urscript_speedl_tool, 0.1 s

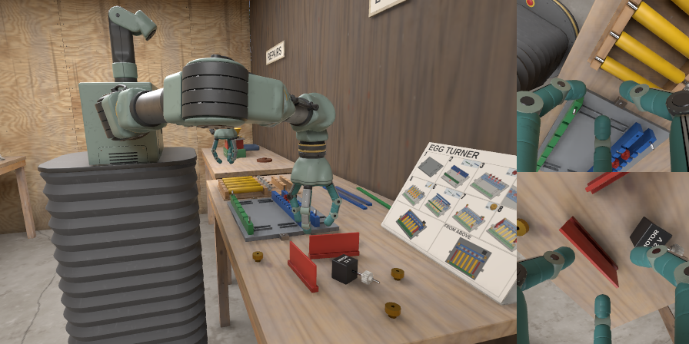R 114 263 686, 0 100 0, 63 0 -78, 62, tips 0 -39 146, 34 19 147, -34 19 147. L -137 224 1314, 0 100 0, 26 0 97, 39, tips 0 27 146, 24 -14 147, -24 -14 146. Base. Camera 387, 0 21 98, 100 2 0

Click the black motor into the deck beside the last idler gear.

speedl(in_tool([0.078, 0.143, 0.097, 0.00, 0.00, 0.00]), a=5) # right
rq_move(144) # right
set_thumb([0.000, 0.000, 0.000]) # right
set_index([0.000, 0.000, 0.000]) # right
set_middle([0.000, 0.000, 0.000]) # right
speedl(in_tool([0.000, 0.000, 0.000, 0.00, 0.00, 0.00]), a=5) # left
rq_move(185) # left
set_thumb([0.000, 0.000, 0.000]) # left
set_index([0.000, 0.000, 0.000]) # left
set_middle([0.000, 0.000, 0.000]) # left
set_base([0.000, 0.000, 0.00])
